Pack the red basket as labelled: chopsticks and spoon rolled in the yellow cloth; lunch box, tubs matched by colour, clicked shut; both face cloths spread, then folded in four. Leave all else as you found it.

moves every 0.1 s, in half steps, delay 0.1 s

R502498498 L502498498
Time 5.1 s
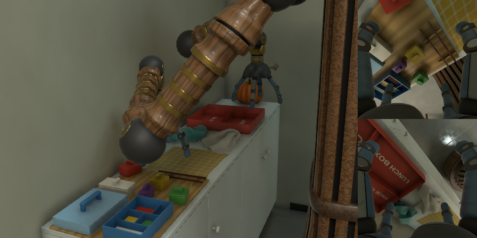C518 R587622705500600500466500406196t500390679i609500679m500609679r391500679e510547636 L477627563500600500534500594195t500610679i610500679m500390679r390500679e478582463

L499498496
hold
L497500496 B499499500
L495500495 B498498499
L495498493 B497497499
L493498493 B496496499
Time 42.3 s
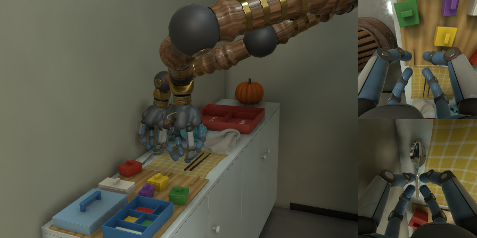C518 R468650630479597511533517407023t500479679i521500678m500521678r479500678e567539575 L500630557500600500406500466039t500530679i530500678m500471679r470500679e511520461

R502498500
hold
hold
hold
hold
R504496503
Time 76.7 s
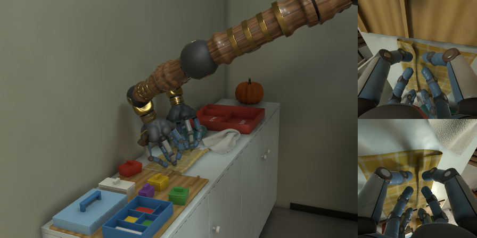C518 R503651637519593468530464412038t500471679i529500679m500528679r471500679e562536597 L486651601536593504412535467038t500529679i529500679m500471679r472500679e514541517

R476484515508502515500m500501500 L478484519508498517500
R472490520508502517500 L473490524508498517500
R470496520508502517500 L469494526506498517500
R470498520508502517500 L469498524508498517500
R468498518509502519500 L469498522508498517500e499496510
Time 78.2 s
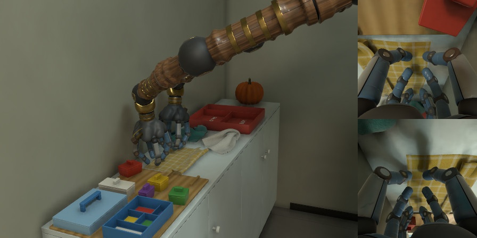C518 R487655646491598481535485407039t500471679i529500679m500529679r471500679e562537595 L470655612508598517406514467039t500529679i529500679m500471679r471500679e514542518

hold
hold
hold
L502496502
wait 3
R504500499 L502500500
R506502499 L504504499
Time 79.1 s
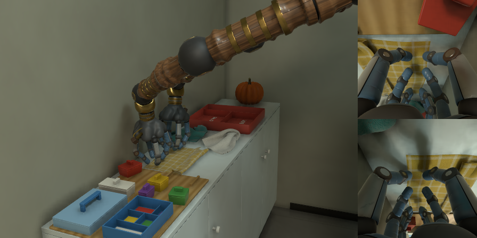C518 R487655646491598481535485407039t500471679i529500679m500529679r471500679e562538595 L470655612508598517406514467039t500529679i529500679m500471679r471500679e514542519

R506504499 L504504499
R506504499 L504504499
R506504499 L504504499
R506504499 L506504499
hold
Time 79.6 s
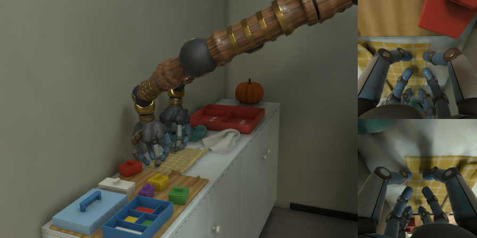C518 R488657646491598481535485407039t500471679i529500679m500529679r471500679e562538595 L470657612508598517406514467039t500529679i529500679m500471679r471500679e515543519

L504502501
hold
hold
R506502501t500502500i498500500m500497500r503500500 L506502499t500498500i497500500m500502500r503500500
R508502501t500504500i495500500m500495500r505500500 L506502497t500496500i495500500m500505500r505500500
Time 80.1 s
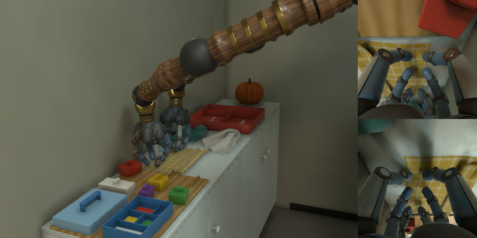C518 R488657646491598481535486407038t500472678i528500679m500529679r471500679e563538595 L470657612508598517406513467038t500528678i528500679m500471679r471500679e515543519

R508502501 L507502495r505500500
R508502501t500504501i496500500m500495500r505500500 L507502495t500496501i495500500m500505500r505500500
R508502503t500504501i496500500m500495500r505500500 L507502495t500497501i495500500m500505500r505500500
R508502503t500504501i496500501m500495500r505500500 L505502495t500496501i495500500m500505500r505500500
R508504501t500504500i495500500m500495500r505500500 L505502493t500496500i495500500m500505500r506500500
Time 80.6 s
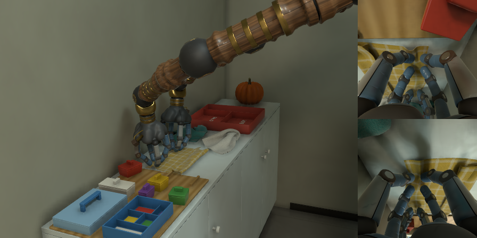C518 R489657646491598481535486407022t500480679i522500679m500521679r479500679e563538595 L470657611508598517406513468023t500521679i520500679m500478679r479500679e514543518

R510504501t500504500i495500500m500494500r505500500 L507502493t500496500i495500500m500505500r506500500
Rt500504500i495500500m500494500r506500500 L507502495t500496501i495500500m500505500r506500500
R508502501t500504501i496500501m500494500r506500500e504514512 L507502495t500496500i495500500m500506499r506500499
R508502501t500504500i496500500m500494499r506500499 L507502495t500496500i495500500m500506499r506500499
R508504501t500504500i495500500m500494499r506500499 L505502495t500496501i495500500m500505500r506500500
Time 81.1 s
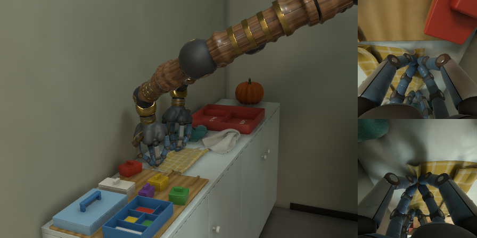C518 R491657647491598481535486407007t500487679i514501679m500513679r486500679e563539594 L471657609508598517406513467007t500513678i512500679m500486679r487500679e514543515

R508504501t500504500i495499500m500494499r506500499 L505502495t500496501i495500500m500505500r505500500
R510504501t500504500i500499500m500494500r506500500 Lt500495500i495500500m500506500r507500499
Rt500500499m500492500r508500500 L506504497t500494499i493500501m500507499r509500500
Rt500500499m500491500r509500500 Lt500493499i492501500m500510500r510501499
Rt500503499i497498499m500490498r510500498 Lt500491500i492501499m501511499
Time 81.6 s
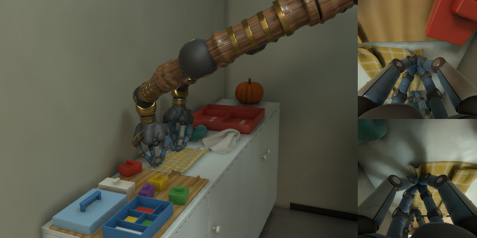C518 R492657647491598481535486407003t500488679i514501679m500510683r489500683e563539593 L471657608508598517406513467005t500511681i508499682m499487683r489499684e514543515

Rt500509496i489499494m500486490r514500490 L506508499t500489497i490501497m501513494r513501495
Rt500515492i480499489m499478483r522501483 Lt500485491i479501490m501525488r523501489
Rt500518489i475499484m499473479r527501479 Lt500480486i470502483m501534482r533501482
Ri476499485m499474481r527501481 Lt500478485i468502481m501537480r534501480
Rt500516491
